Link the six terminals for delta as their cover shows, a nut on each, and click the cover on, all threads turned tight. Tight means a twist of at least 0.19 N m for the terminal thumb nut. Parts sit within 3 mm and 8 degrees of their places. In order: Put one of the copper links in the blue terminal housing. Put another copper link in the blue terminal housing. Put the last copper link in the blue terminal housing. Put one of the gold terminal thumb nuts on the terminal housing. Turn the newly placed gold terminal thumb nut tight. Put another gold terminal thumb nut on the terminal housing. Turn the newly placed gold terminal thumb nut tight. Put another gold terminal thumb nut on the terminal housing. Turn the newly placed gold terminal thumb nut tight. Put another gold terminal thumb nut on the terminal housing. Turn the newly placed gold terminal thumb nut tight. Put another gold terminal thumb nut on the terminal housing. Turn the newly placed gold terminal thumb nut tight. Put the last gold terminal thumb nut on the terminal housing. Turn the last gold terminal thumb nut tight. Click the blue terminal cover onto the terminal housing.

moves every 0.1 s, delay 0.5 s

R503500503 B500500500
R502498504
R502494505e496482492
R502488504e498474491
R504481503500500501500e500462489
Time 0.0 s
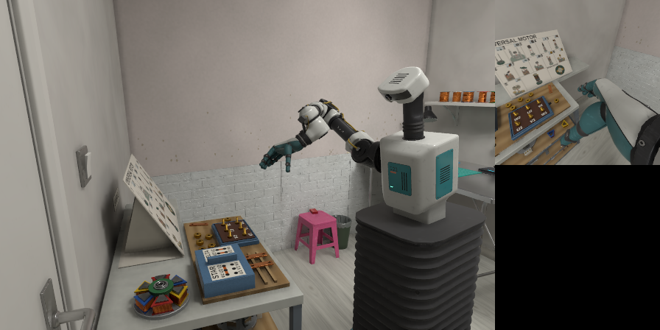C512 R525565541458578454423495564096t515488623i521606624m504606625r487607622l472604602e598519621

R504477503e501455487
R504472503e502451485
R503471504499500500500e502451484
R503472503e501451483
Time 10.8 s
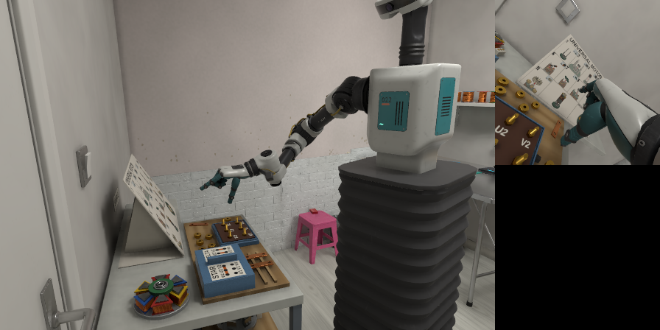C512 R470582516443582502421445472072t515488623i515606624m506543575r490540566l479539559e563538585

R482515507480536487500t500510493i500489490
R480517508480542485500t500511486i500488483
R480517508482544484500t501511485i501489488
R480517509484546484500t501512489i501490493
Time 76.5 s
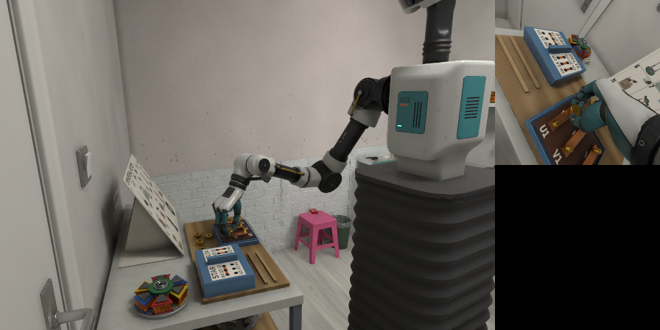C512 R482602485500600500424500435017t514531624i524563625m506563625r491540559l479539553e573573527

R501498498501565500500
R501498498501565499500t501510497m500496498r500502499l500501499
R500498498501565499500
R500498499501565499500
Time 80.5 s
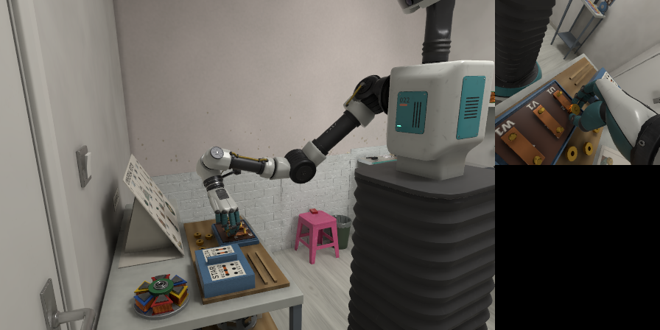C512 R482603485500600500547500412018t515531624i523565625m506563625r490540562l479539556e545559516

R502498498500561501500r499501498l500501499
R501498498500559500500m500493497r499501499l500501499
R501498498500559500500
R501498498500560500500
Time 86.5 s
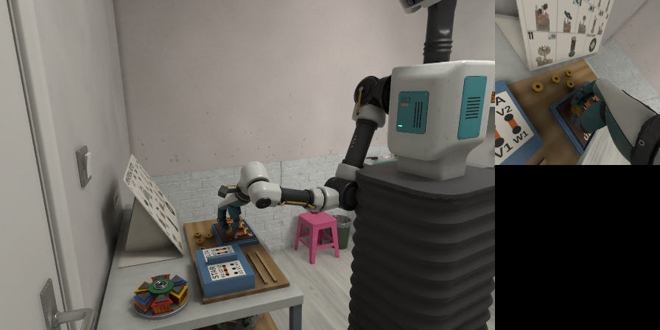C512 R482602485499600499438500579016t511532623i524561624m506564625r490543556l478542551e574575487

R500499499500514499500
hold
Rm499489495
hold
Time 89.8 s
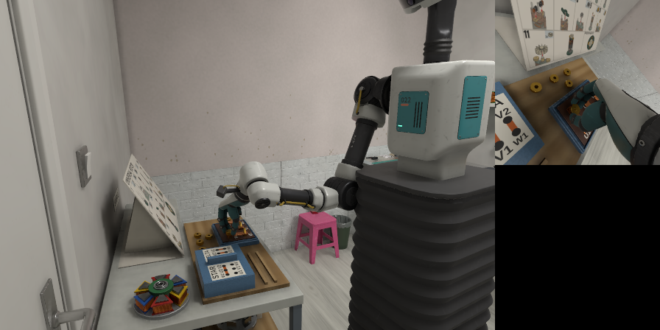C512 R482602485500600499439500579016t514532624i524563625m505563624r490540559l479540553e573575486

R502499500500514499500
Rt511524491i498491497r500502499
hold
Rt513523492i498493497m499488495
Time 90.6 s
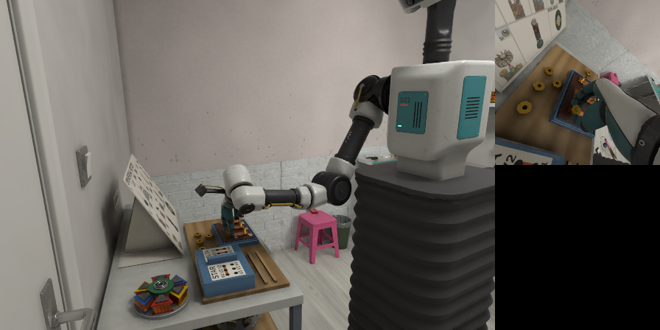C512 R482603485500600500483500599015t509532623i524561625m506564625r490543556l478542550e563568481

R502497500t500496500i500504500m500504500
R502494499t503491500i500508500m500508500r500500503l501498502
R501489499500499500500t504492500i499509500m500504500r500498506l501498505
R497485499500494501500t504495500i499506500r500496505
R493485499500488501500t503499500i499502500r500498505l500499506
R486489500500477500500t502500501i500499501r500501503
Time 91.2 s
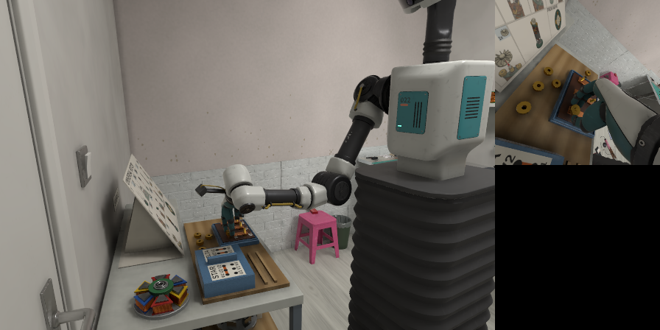C512 R482603485500600500483500599020t509530624i525564625m506566625r490543556l478542550e563568481

R480494500500466500500r500501503l500499504
R475497501500457500500r500500502l500500502
R474499500500453501500t501500500r500499502
R472498500500451501500
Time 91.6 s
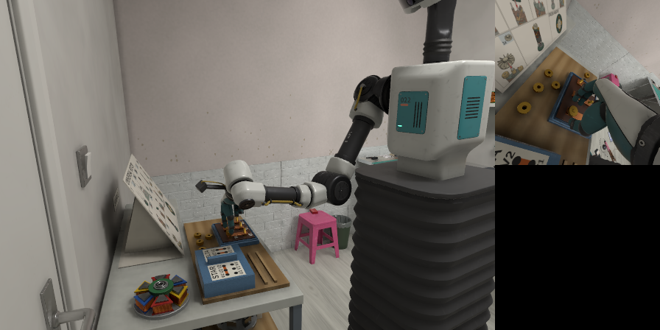C512 R481599485500600499479500598035t513522624i524572625m506571625r490540561l479540555e563568481

R472498500500451501500
R473499500500454501500
R475502500500456501500
R481508500500466501500
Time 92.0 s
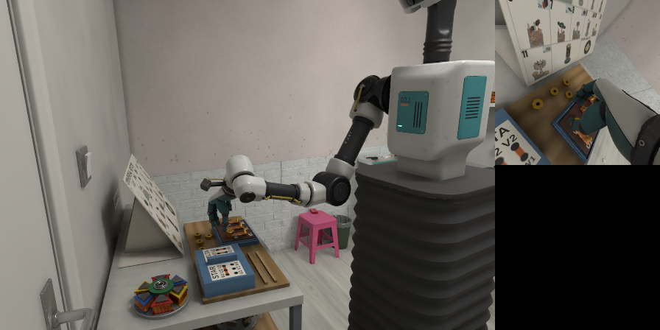C512 R473597485501600499438501578034t514522625i524571626m506571625r490541565l478539559e563570485

R488514500499478501500
R495513499499490501500
hold
hold
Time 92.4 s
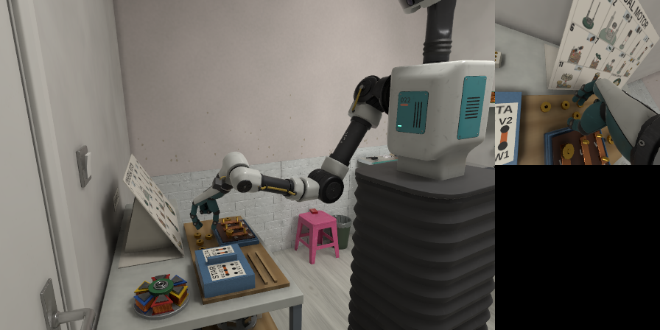C512 R462598485501600500404501527034t515522624i524571626m506571625r490540566l478539560e561571495

hold
R501509499500500500500
R501518499
R502522499
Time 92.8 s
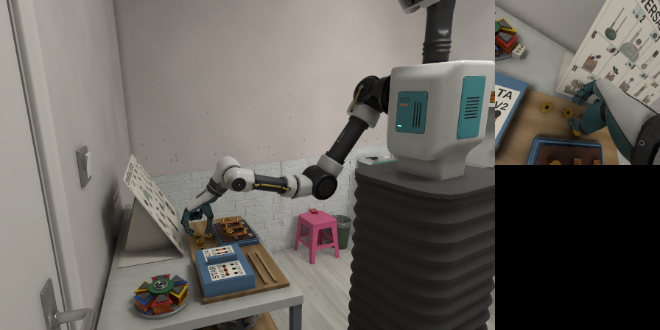C512 R457603485500600500400500500034t515522624i524571626m506571625r490540566l478539560e559570502

R501515499t500506500i500494500m500495500
R501507499t500511500m500489500
Ri500493499
Rt500505500i500494500m500495500
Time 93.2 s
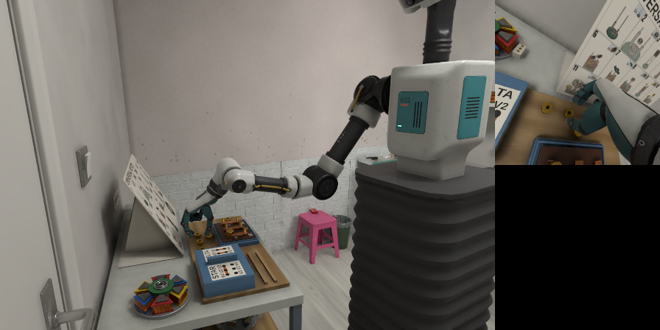C512 R457605485500600500400500500034t515522624i524571626m506571625r490540566l478539560e559570502

Rt500502499i500498499m500500499
Rt500506498i499497499m500498498r500500499l501500498
Rt501511496i499496498m500495497r500500497
Rt500507498i499498500m500496499l501500497
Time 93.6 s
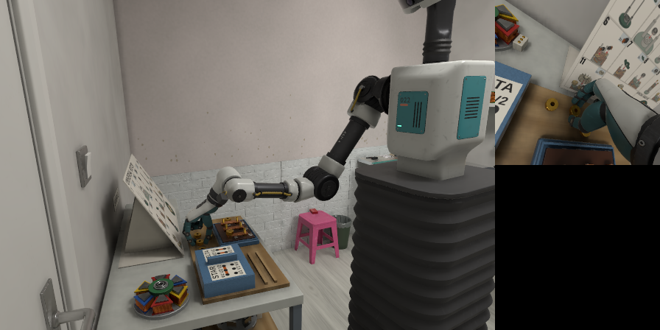C512 R457611485500600500400500500021t515529625i524566626m506564625r490540566l478539560e560570502

Rr500500497
R502494499t500505499r500500497l501500498
R502489499500499500500i500497499l500500498
R503480500500496500500r500500497l500500498
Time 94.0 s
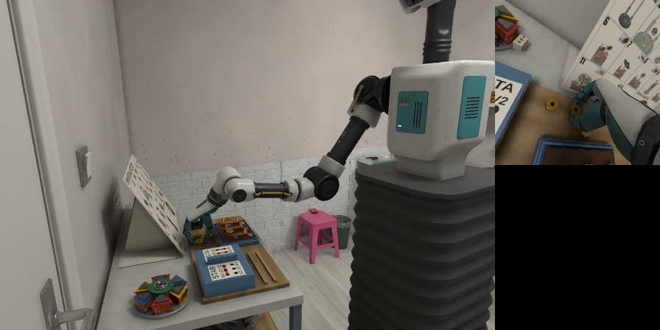C512 R457611485500600500400500500019t515530624i524563625m506564625r490540565l479539559e560570502

R504472502500491500500
R509470505500477500500r500501497l500501498
R515473509500463500500t500508498i499497499m499495498
R520481511500452500500
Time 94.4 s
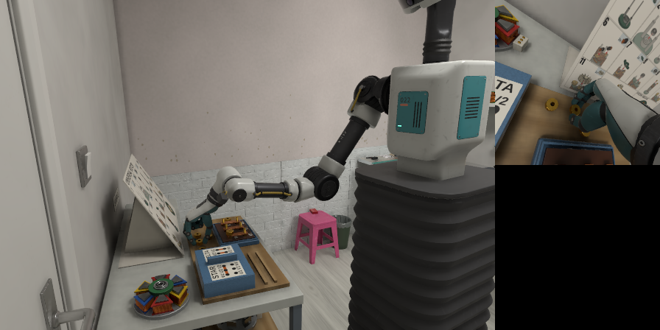C512 R457610485500600500400500500018t515530624i523563626m507564625r490540561l479539556e560570502

R521487512500447500500t501509498i499496499m500494498r499501499l500501498
R521493511500446500500t501510497r499501499
R521495511500446500500t501511497i500495499
R521497510499446500500r500501499l500501499
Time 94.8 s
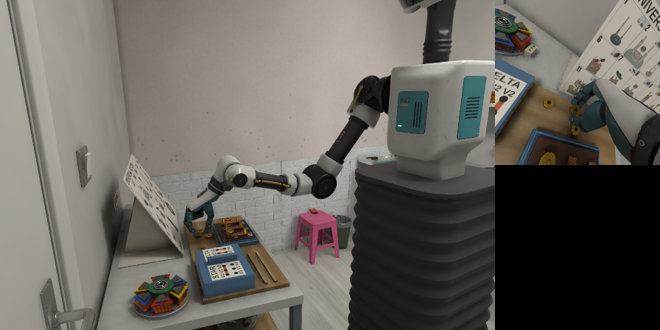C512 R459601486500600500402500480018t515530624i524563625m507564625r490541558l479540553e559570506

R521498511499446500500
R521498511499446500500r500501499
R520498511499448499500
R518497509500455499500
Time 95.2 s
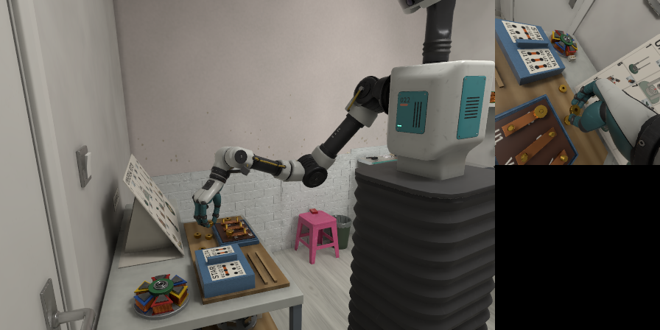C512 R467597491500600501437500422018t515530624i523562625m506563625r490542557l478541551e557565525

R514498506500464499500
R509498504500479500500
R505498501
Rt500507498i499497499m499495498
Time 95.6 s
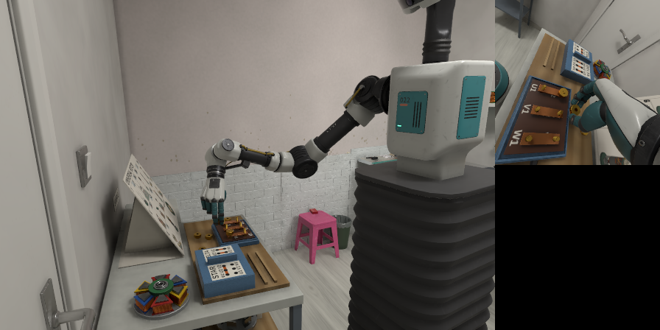C512 R474597495499600500502500400017t515530624i524562625m507563625r490543556l478542551e550558531

hold
hold
R502501499
R503503499
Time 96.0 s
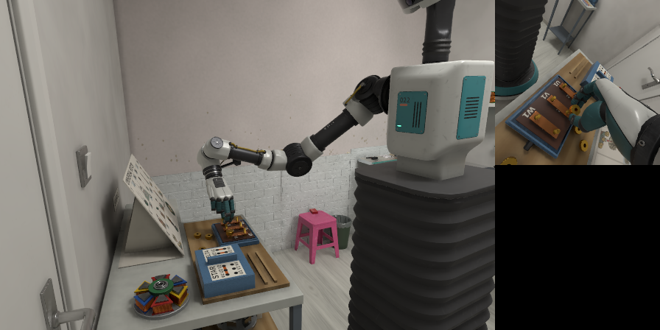C512 R479597497499600499542500409017t515530624i524562625m507563625r490543556l478542551e544554525

R503504499
R502503500
R501503500
R501503500
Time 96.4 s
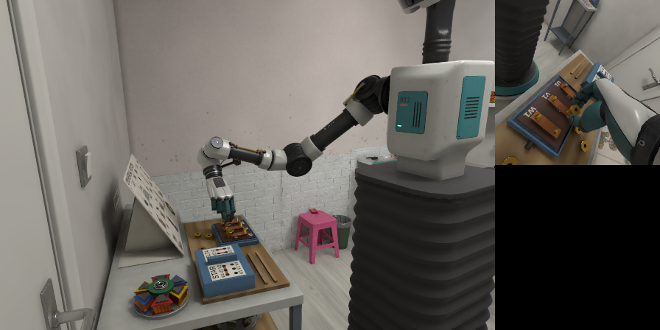C512 R479597498500600499542500409018t515530624i524562625m506563625r490543556l478542551e544554525

hold
hold
hold
R502500499
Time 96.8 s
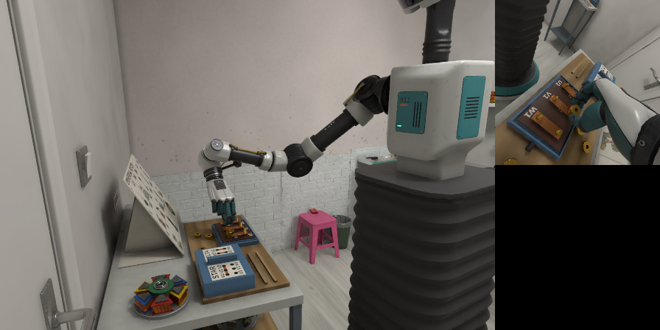C512 R479599498500600499542500409018t515530624i524562625m506563625r490543556l478542551e544555525

R502503499
R501505499
R501504500500503500500
R501502500500522500500
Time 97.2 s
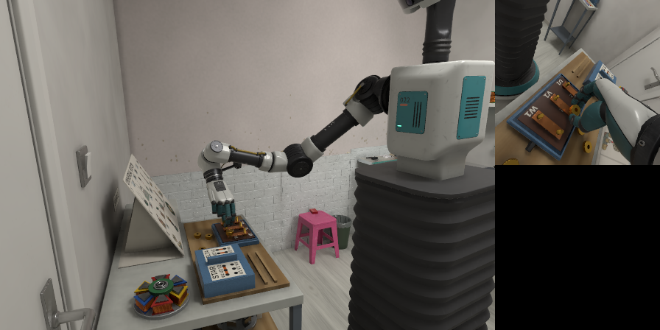C512 R479600498500600499542500409018t515530624i524562625m506563625r490543556l478542551e544555524

R502500500500542500500t500508498
R502500500500555500500t500509498i499496499m500495498
R502500499500558500500t500510498i499495499m500494498
R502500499499558500500
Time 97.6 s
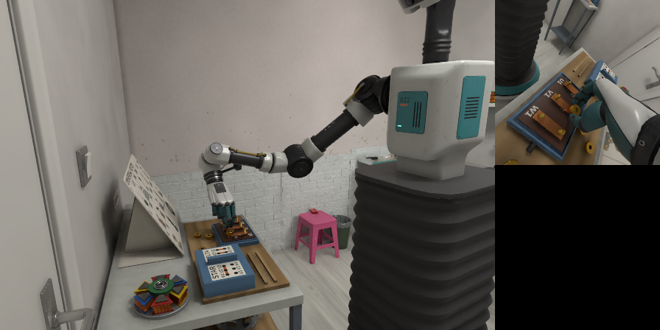C512 R479602498500600499542500409018t515530624i524562625m506563625r490543556l478542551e544555524

R502500499499557500500
R502500499500556500500t502510497
R501500498500556500500
R501500498500557501500
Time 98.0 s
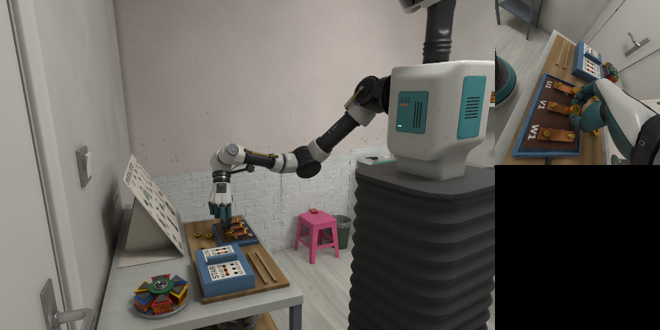C512 R479602498500600500489500401017t514531624i524562625m506563625r490543556l478542551e554559535

R501500499500558501500
R501500499501558500500
R501500499501560499500
R501500499501562499500
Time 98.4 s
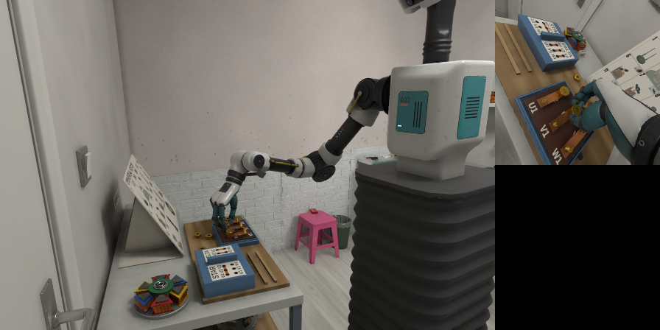C512 R479602497500600500425500434017t514531624i524562625m506564625r490543556l478542551e569565542

R501500499500564499500
R501500499501564499500
R501500499501564499500
R501500499501564499500
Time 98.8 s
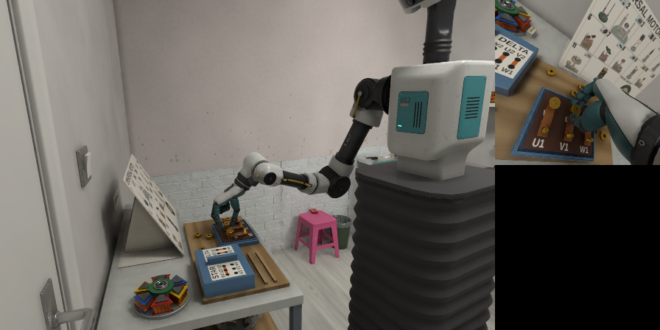C512 R479602497500600499400500503017t514531624i524562625m506564625r490543556l478542551e577576523

R501500499500563500500
R501500499500561499500t501507499i499496499m500495498
R501499499501541499500t501502500i500499500m500498500
R502499499501519499500t500499500i500501500m500501500
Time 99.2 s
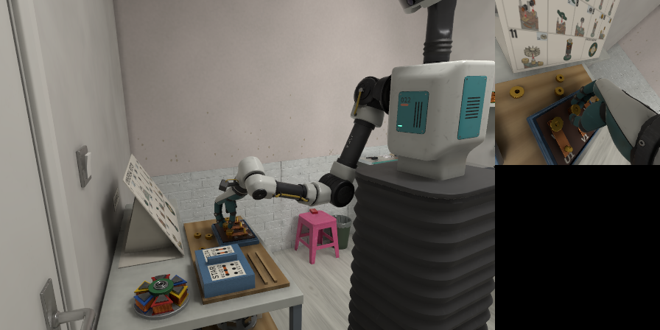C512 R479602497500600499435501576017t514531624i524562625m506563625r490543556l478542551e572576500

R502500499t500497500i500504500m500503500
R502499499499497500500t501495500i500506500m500505500
R502497499499477500500t501492500i500509500m500507500r500498504l501498504
R502496499500455500500t501495500i500506500r500499504l500499503
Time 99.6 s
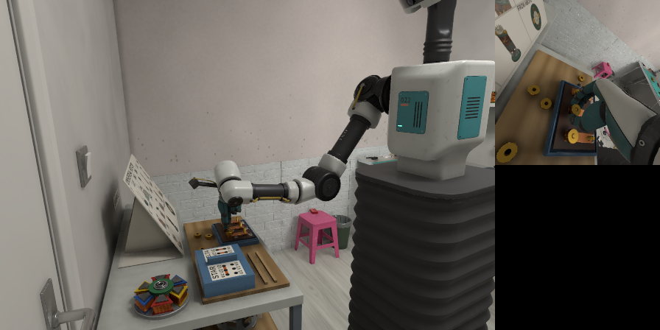C512 R479602497499600499509501600017t514530624i524562625m506563625r490543556l478542551e556567489

R503497500501441500500r500498507l501498506
R503497500501437501500l500499503
R502497501500438501500r500500504l500500503
R502498501500437501500r500500502l500500502
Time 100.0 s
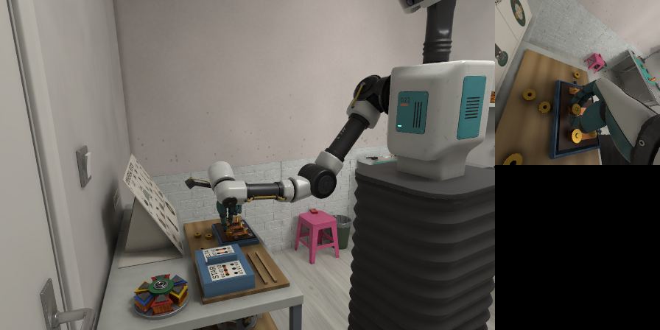C512 R479602497500600499514501599026t514526624i524567626m506568625r490543556l478542551e553564488

R501498501501436501500r500500502
R501498500501437501500
R501498499500439500500r500500501l501500501
R501498499499441500500r500500501
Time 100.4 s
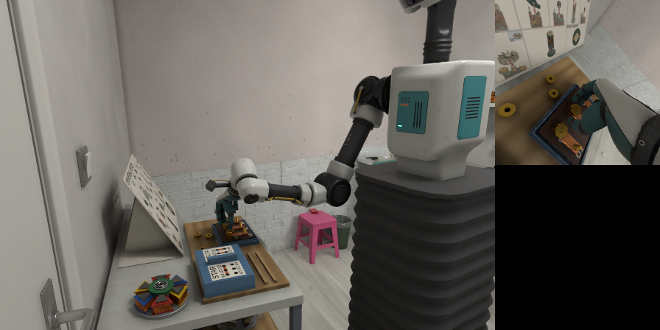C512 R479602497500600499443501582035t515522624i524572625m506572625r490540563l478540556e567573494

R501498499499443500500
R501498500499443500500l500499501
R500498500500444500500
R500498501500445500500
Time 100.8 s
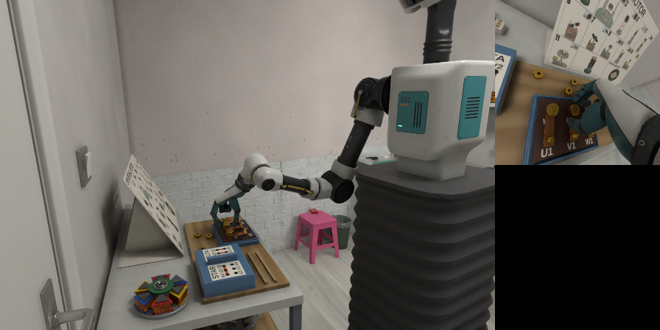C512 R479602497500600501401500512035t515522624i524572625m506572625r490540565l478540558e577577514

R499498500499445499500t500501500i500499500m500499500
R499498500499446499500t500506499i499497499m500497499r500500499l500501499
R499498500499445499500t500508500i500491500m500492500r500499500l501500500
R500499500500444500500t500501500i500499500m500499500r500499500
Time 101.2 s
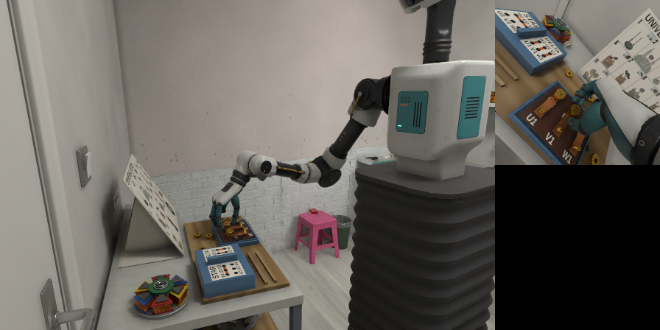C512 R480602497499600500420500440035t515522624i524572625m506572625r490540566l479539559e573569537

R500499499500444500500t500500501i500498500m501498500r500500501
R501498498500460500500t500503500i500495500m501495500
R501497498500480499500t500504500i500495500m500495500
R502498501t500505500i500495500m500495500
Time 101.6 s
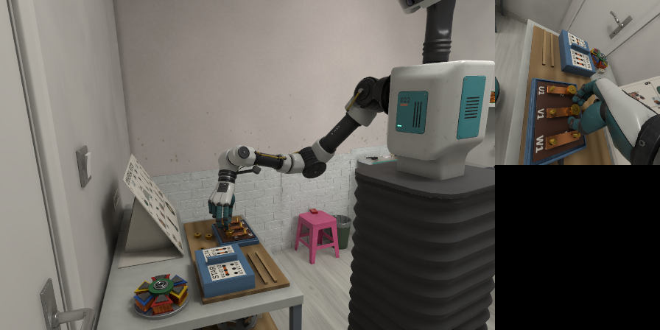C512 R479602498499600500480500402030t515525624i523570625m506570625r490540566l478539559e560561540

Rt500502499i500499499m500500499r500500499
Rt500507498i499497499m500498499r500500498l500501499
Rt501509497i499495498m500496498r500500497l500500497
R502498499501503500500i499495499r500500497
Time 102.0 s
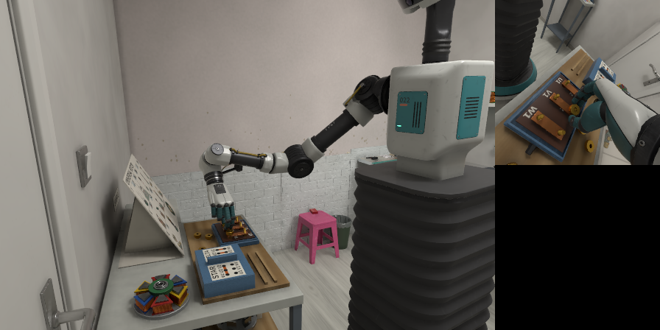C512 R479602497499600499541500409021t515528624i524564626m507565625r490540567l479539560e545556525

R502498500501520500500t501506499i499496499m500497499r500500497l501500497
R502498500500541500500r500500497
R502498500499555500500r500500497l501501498
R502498500499558501500t502508498i499495499m499496499r500500497l500500498
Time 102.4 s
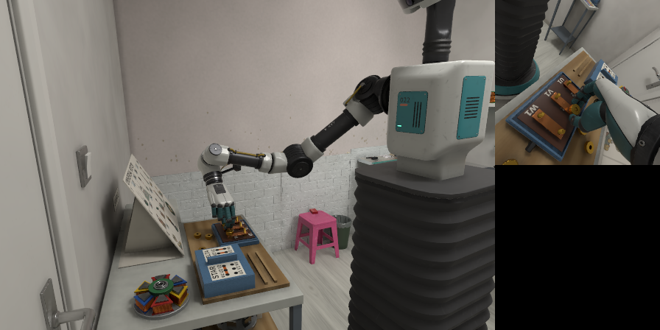C512 R479602497500600499542499409019t515530624i524564625m506564625r490540565l479539559e544555523

R502498500499557501500t502509497m499495498l500500498
R502498499500556500500i499494498r500501497l500500498
R502498498500555500500l500501498
R502498498500556500500t502508498m500494498
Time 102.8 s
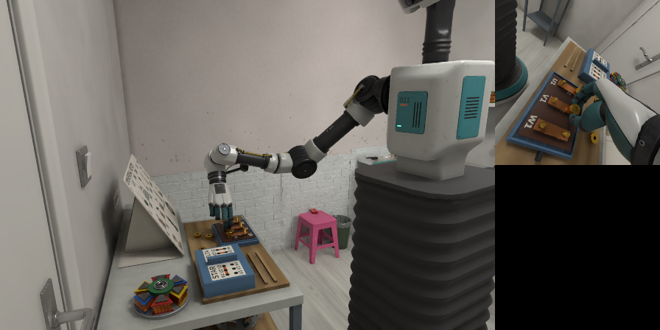C512 R479602498500600500510500400018t514530624i524563625m507563625r490540562l479539556e549558530

R502498498500558501500r499501498l500501499
R501498499500558501500
R501498499500559501500
R501498499501560500500t503508498m500495498r500502499l500501499
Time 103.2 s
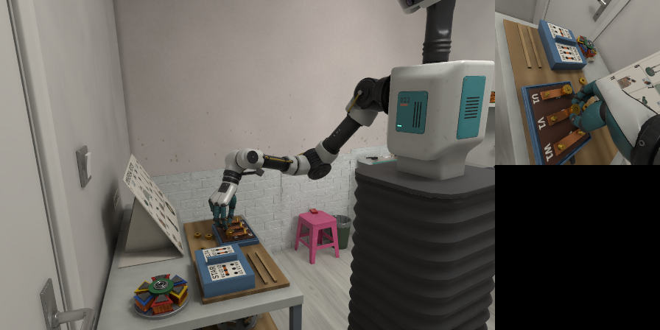C512 R479602498501600500440500420017t514531624i524564625m506564625r490540558l479540553e565563542

R501498499501562499500
R501498498501563499500
R501498498501563500500
R501498498501563500500
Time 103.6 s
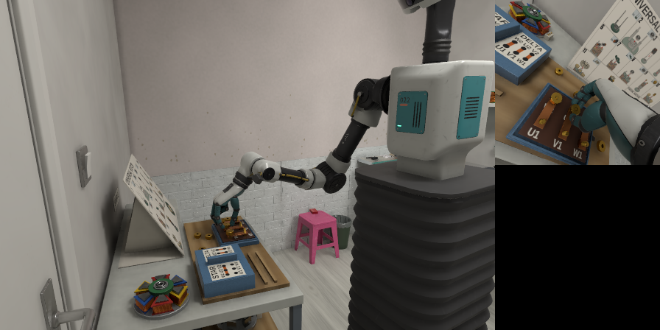C512 R479602497500600499401500483017t514531624i524564625m506563625r490541556l478541552e576573530

R501498498501564499500
R501498498501564499500
R501498499501561499500t500507498i499495499m500497499
R501498499501542500500t500503500i500498500m500499500
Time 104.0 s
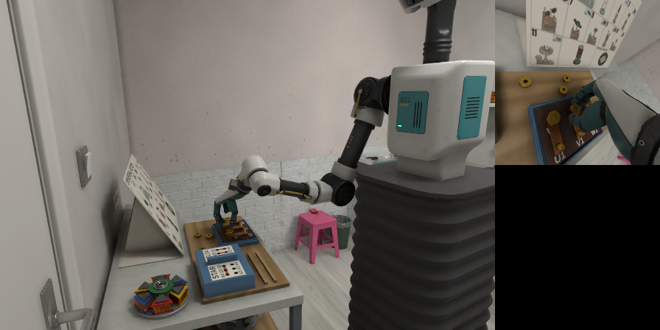C512 R479602497500600499420501559017t516531624i524564625m506563625r490543556l478542551e575577506

R501497499500520500500t500499500i500501500m500501500
R502498499500505500500t501497500i500503500m500503500
R502498499500498500500t501495500i500505500m500505500
R501497499500479500500t501493500i500507500m500507500r500499502l500499501
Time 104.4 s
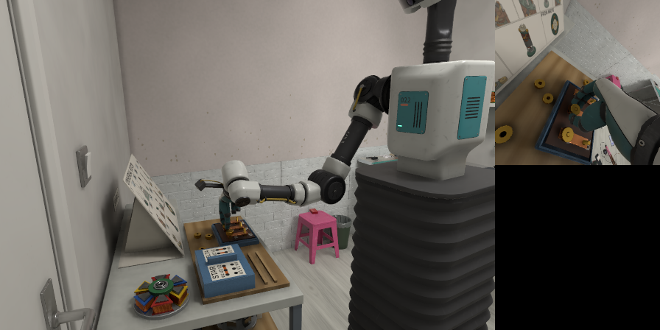C512 R479602497500600499490501600017t516531624i524563625m506563625r490543556l478542551e561570491

R501496499500457500500t500495500i500505500m500505500r500498506l501498505
R502497500500441500500r500499505l500499504
R503497501500438501500r500499503l500499503
R502497501500438501500r500498504l501498503
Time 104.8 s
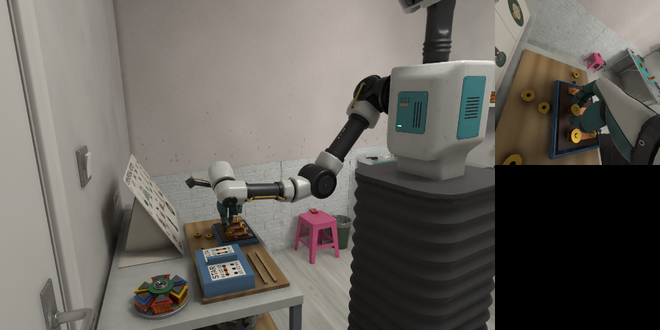C512 R479602497500600500518500598022t515528624i524566625m506565625r490543556l478542551e553564488

R502498500501438501500l501498503
R501498500501436501500
R501498500501436501500r500500502l500500501
R500498500500439500500l500501501
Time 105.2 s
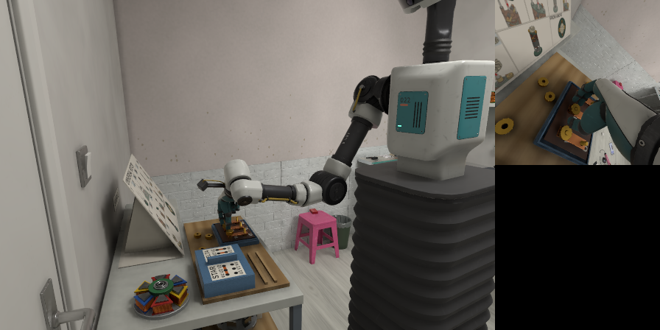C512 R479602497500600499462501592033t515523624i524571625m506571625r490541561l478540555e563571491

R501499500500442500500r500501501
R501499500499442500500r500501501l500501501
R501498500499443500500
R500498500499443500500
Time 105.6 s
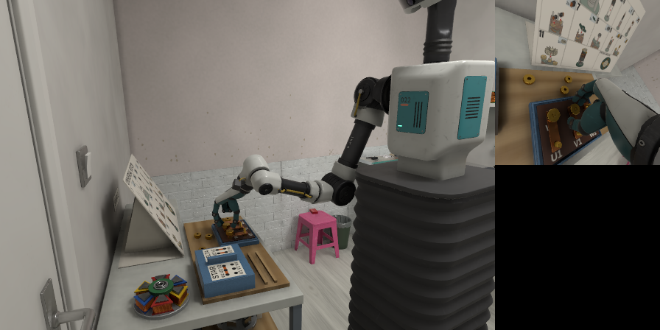C512 R479602497500600500406500534034t515522624i524571625m506571625r490539564l479538558e576578507

R499498500500445499500
R499498500500445499500i500499500
R499498500499446499500t500505500i500497500m500498500r500500499
R499499500499445500500t500506500i500493500m500494500r500499500
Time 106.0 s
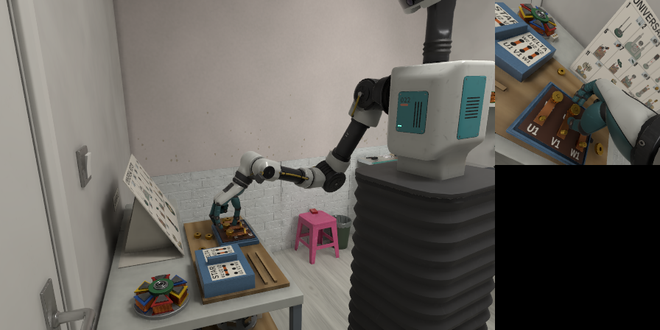C512 R480602497499600500409500458034t515522624i524571625m506571625r490540566l478539559e575573532

R499499500500444500500t500501500i500499500m500499500r500499500
R500499499500443500500t499500500i500498500m500499500r500500501
R501498498500458499500t500503500i500495500m500496500
R502498498500478499500t500503500i500495500m500496500
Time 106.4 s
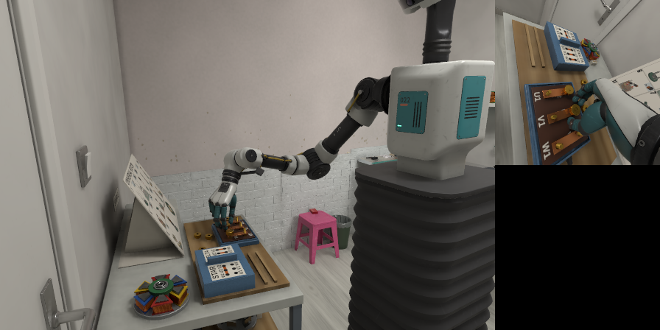C512 R479602498500600501461501408033t515523624i524571625m506571625r490540566l478539559e564563542

Rt500504500i500494500m500496500
Rt500499500i500499499
Rt500504499i499497499r500500499
R501498500r500500497l501500497
